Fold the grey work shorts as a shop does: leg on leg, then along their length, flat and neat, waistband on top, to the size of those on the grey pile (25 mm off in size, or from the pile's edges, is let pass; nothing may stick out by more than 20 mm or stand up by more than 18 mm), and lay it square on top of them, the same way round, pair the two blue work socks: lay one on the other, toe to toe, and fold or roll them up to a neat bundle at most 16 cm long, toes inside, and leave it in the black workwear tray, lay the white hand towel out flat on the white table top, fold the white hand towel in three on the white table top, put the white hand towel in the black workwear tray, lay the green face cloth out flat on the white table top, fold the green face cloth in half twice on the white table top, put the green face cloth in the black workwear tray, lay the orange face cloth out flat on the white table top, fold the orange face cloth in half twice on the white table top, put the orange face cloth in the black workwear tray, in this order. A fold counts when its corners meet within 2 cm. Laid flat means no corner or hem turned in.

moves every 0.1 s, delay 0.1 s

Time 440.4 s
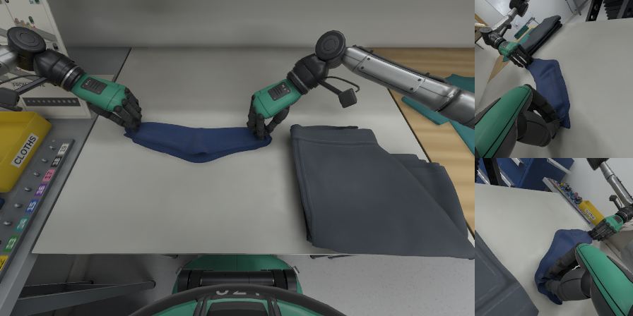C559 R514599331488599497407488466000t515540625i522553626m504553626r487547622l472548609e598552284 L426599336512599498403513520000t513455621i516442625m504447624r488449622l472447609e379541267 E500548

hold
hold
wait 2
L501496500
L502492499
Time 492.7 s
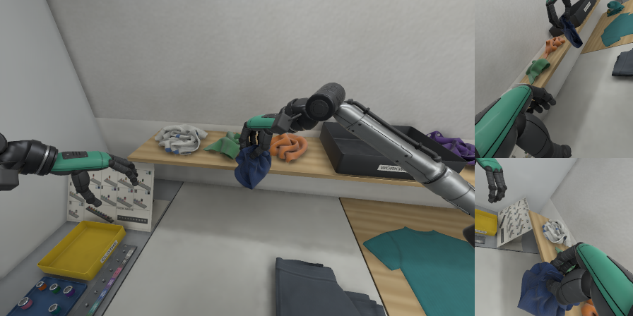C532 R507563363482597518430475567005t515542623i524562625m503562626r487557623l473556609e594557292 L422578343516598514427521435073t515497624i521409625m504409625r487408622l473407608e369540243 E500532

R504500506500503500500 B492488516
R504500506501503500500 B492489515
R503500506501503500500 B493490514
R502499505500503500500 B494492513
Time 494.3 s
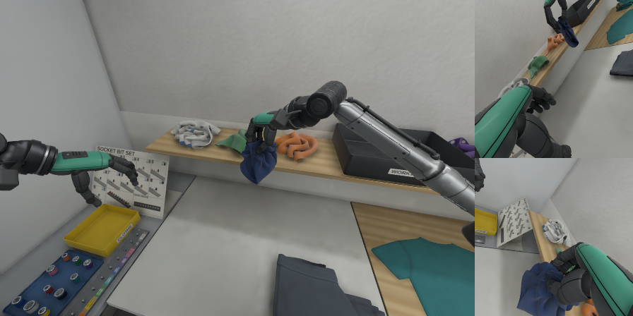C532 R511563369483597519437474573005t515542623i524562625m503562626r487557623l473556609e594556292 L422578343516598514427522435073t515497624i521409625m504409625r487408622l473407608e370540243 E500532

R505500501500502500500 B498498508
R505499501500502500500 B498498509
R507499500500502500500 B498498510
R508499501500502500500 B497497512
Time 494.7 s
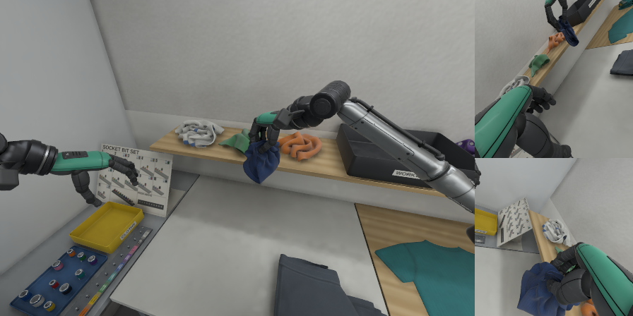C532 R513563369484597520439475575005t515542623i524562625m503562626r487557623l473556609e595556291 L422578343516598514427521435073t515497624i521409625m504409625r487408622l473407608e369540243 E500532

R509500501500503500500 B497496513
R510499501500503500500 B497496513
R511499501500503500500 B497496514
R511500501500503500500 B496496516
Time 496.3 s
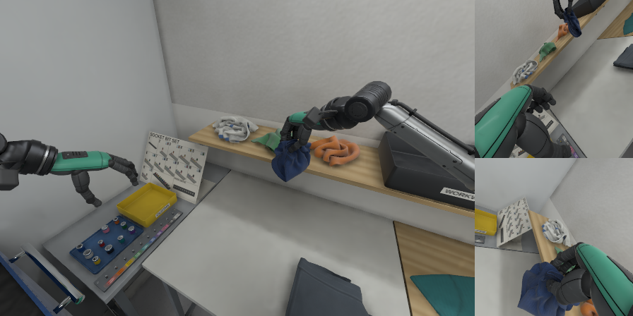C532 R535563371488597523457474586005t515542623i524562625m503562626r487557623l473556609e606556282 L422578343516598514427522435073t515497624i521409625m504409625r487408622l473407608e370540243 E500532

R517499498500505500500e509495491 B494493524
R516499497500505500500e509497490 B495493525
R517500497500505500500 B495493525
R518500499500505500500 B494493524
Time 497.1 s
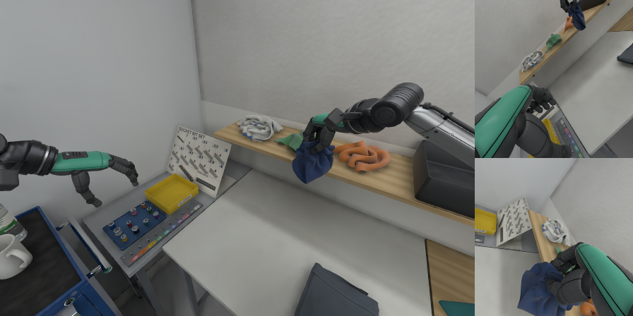C532 R550563369492597524470474592005t515542623i524562625m503562626r487557623l473556609e613553274 L422578343516598514427521435073t515497624i521409625m504409625r487408622l473407608e369540243 E500532

R517500495500505500500 B494493525
R517499495500505500500 B495493525
R517500496500505500500 B495494525
R516500496500505500500 B495494524
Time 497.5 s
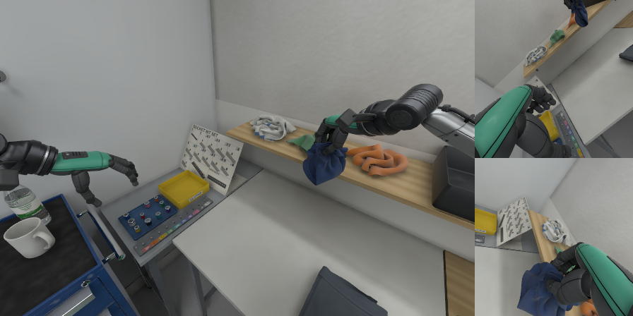C532 R557563367494597525477474594005t515542623i524562625m503562626r487557623l473556609e616552269 L422578343516598514427522435073t515497624i521409625m504409625r487408622l473407608e369540243 E500532

R515500495500505500500 B494493524
R515499494500504499500 B494493524
R516499493500504500500 B495494523
R515499494500505500500 B495494522
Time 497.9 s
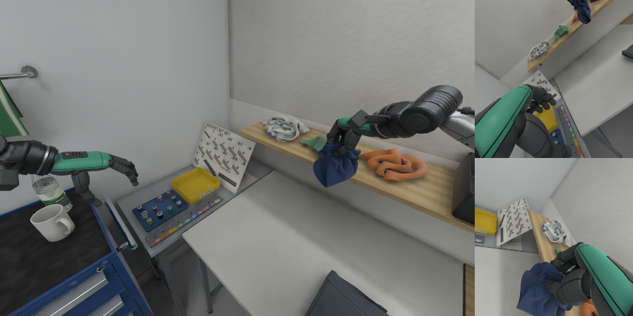C532 R564563365496597525484474595005t515542623i524562625m503562626r487557623l473556609e619550264 L422578343516598514427521435073t515497624i521409625m504409625r487408622l473407608e370540243 E500532

R514500495500505500500 B495494522
R513500495499504500500 B495494522
R513500494499504500500 B495494521
R513500494500504500500 B495494520
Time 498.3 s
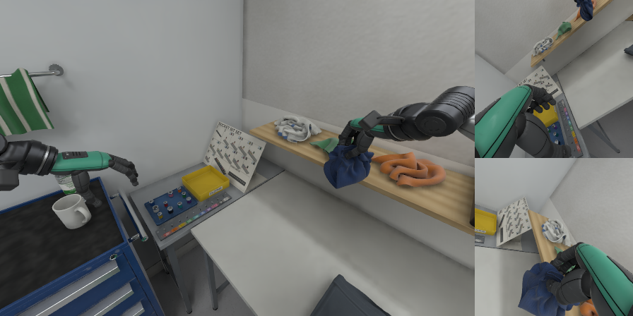C532 R571563362497597525490475596005t515542623i524562625m503562626r487557623l473556609e621548259 L422578343516598514427522435073t515497624i521409625m504409625r487408622l473407608e369540243 E500532

R513499493501504500500 B496494519
R512499494500504500500 B496495519
R511500495500504500500 B496495518
R509500495500503499500 B496495517
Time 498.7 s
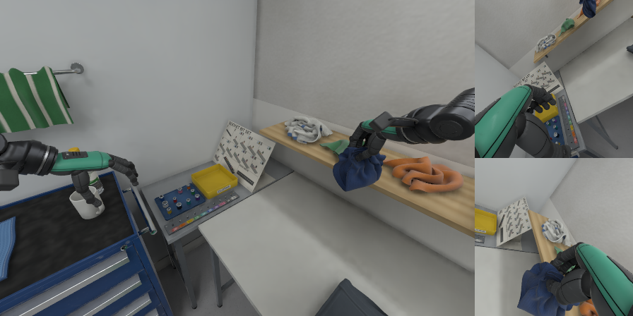C532 R576563360499597526496474597005t515542623i524562625m503562626r487557623l473556609e623546255 L422578343516598514427521435073t515497624i521409625m504409625r487408622l473407608e369540243 E500532

R509499495500503499500 B496496516
R510500495500503500500 B496496516
R509500494500503500500 B497496515
R508500494500503500500 B497496513
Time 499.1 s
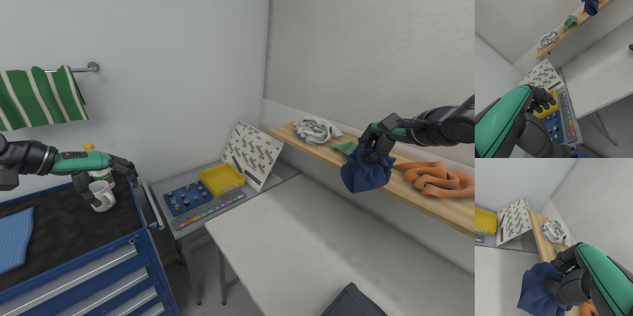C532 R581563358501597526501474597005t515542623i524562625m503562626r487557623l473556609e624543251 L422578343516598514427521435073t515497624i521409625m504409625r487408622l473407608e369540243 E500532

R507500496500503500500 B497497512
R506500497500502500500 B497497511
R506499496500502500500t505532482 B498497510
R505499496500502500500 B498497509
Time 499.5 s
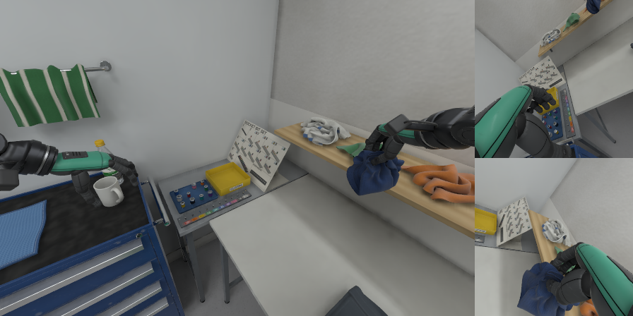C532 R584563356502597526505474597005t515542623i524562625m503562626r487557623l473556609e625541247 L422578343516598514427521435073t515497624i521409625m504409625r487408622l473407608e369540243 E500532

R505500497 B498498508
R504500498500501500500 B498498507
R503499498500502500500 B499499506
R502499498 B499499505
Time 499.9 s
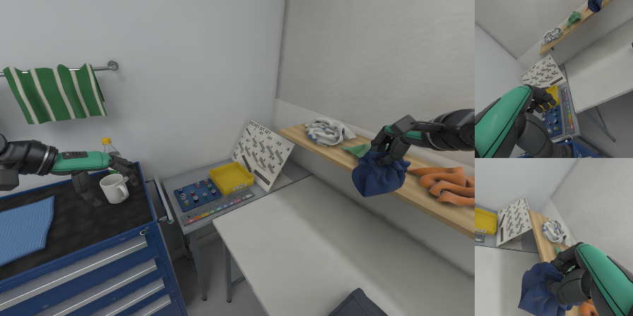C532 R586563354502597526507474596005t515542623i524562625m503562626r487557623l473556609e625540245 L422578343516598514427521435073t515497624i521409625m504409625r487408622l473407608e369540243 E500532

R501500499 B499499503
B499499502
R501500499
hold
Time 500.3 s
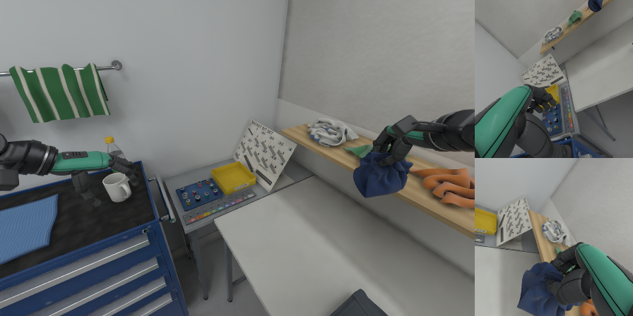C532 R587563354502597526508474596005t515542623i524562625m503562626r487557623l473556609e625539244 L422578343516598514427521435073t515497624i521409625m504409625r487408622l473407608e369540243 E500532

hold
hold
hold
E493499
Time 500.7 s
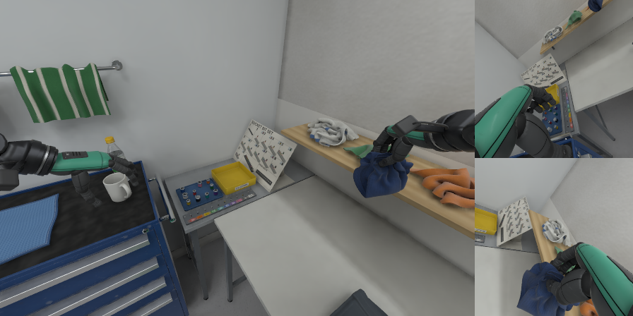C532 R587563354502597526508474596005t515542623i524562625m503562626r487557623l473556609e625539244 L422578343516598514427521435073t515497624i521409625m504409625r487408622l473407608e369540243 E500532

E472499
E440498
E407497
E379496
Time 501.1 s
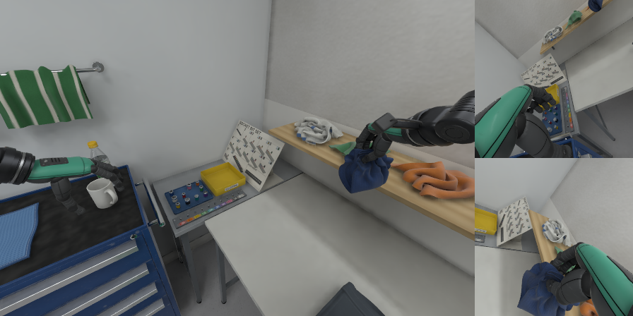C531 R574563362500597526498474597005t515542623i524562625m503562626r487557623l473556609e623539257 L411578335514598516434521428073t515497624i521409625m504409625r487408622l473407608e369540230 E494532

E362495
E358495
E367496
E389497
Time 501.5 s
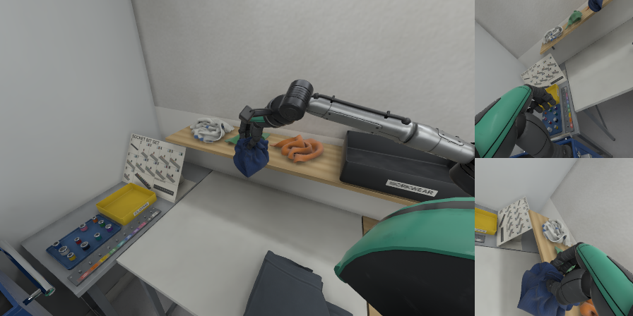C530 R494564383486597522447474581005t515542623i524562625m503562626r487557623l473556609e591539320 L370579274504598521482521404073t515497624i521409625m504409625r487408622l473407608e389540162 E462531

E421498
hold
hold
hold
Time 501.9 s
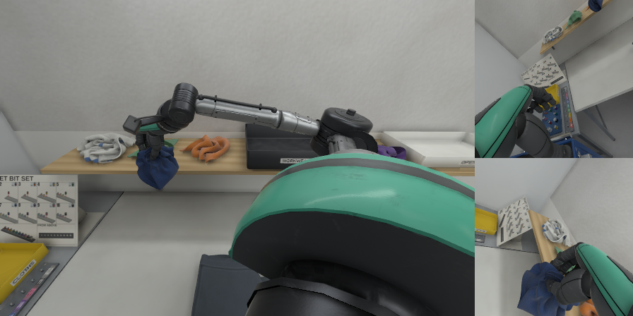C530 R435564369479597515420474554005t515542623i524562625m503562626r487557623l473556609e549540349 L363579220495598521521521405073t515497624i521409625m504409625r487408622l473407608e425540125 E439530

hold
hold
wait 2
R515492505501501500500
R530484509502501499500
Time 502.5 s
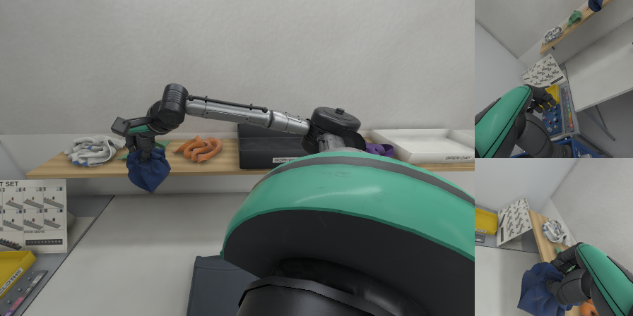C530 R432564368479597514419474552005t515542623i524562625m503562626r487557623l473556609e547540350 L364579218495598521523521405073t515497624i521409625m504409625r487408622l473407608e427540124 E438530

R537480510502501499500
R537480510501501499500
R536481511501501499500
R535482511502501499500
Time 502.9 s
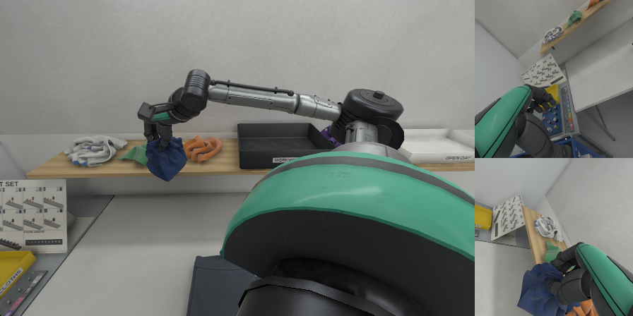C530 R446556372480596517419474553005t515542623i524562625m503562626r487557623l473556609e560528343 L364579218495598521523521405073t515497624i521409625m504409625r487408622l473407608e427541124 E438530

R534482511502501498500
R535482511502501498500
R535482511501501499500
R535482512501501499500
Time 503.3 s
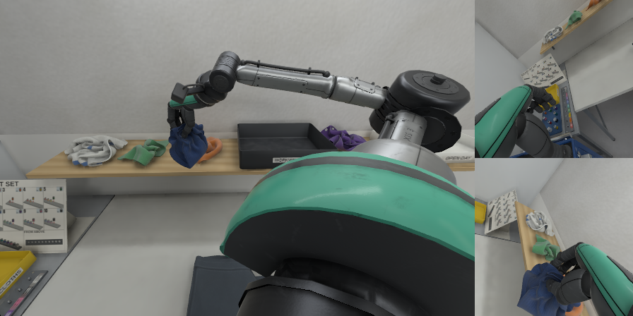C530 R462549377482596520420474553005t515542623i524562625m503562626r487557623l473556609e571520332 L364579218495598521523521405073t515497624i521409625m504409625r487408622l473407608e427540124 E438530

R534488514502501499500
R533494517502500499500
R532497519502500499500
R532497519502500499500
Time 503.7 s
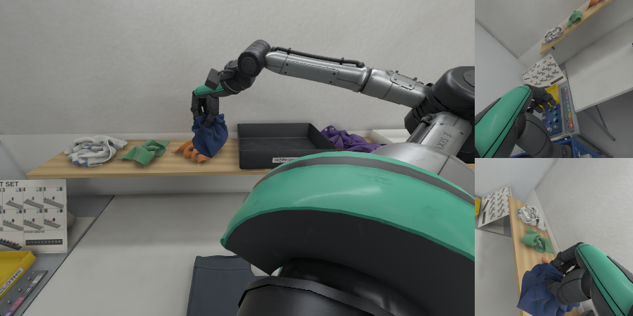C529 R477543383483596523420473553005t515542623i524562625m503562626r487557623l473556609e579519322 L364579218495598521523522405073t515497624i521409625m504409625r487408622l473407608e427541124 E438530

R532497518502500499500
R532496518502500499500
R532496518502500499500
R532496518503500499500
